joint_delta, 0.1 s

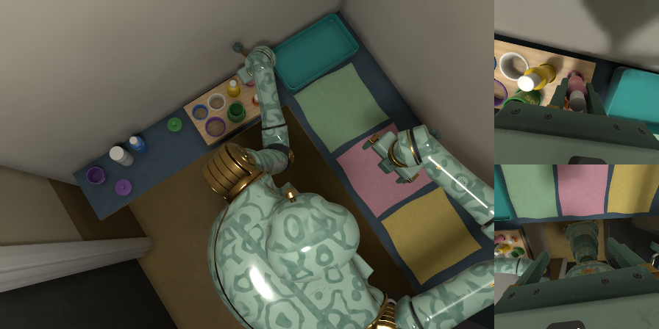R joints 119 12 -100 106 -95 95 -119, 348 5 412, 0 0 -100, 0 -100 0, 110. L joints 28 -10 56 100 111 114 161, 346 494 96, 3 21 -98, 98 -18 -1, 32. Torso joints 447. Base. Camera -31 123 1472, 11 11 -99, 73 -68 1

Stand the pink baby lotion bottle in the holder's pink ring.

L497502503493509490507490
